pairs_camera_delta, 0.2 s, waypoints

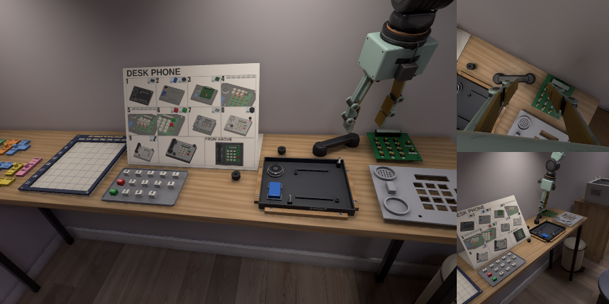R 388 -89 745, 6 66 75, 98 -16 6, 84. Camera 520, -11 -79 -61

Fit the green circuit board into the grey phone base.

position x=+45 y=-12 z=+9 rotation rx=+3.2 ry=+7.8 rz=+5.1
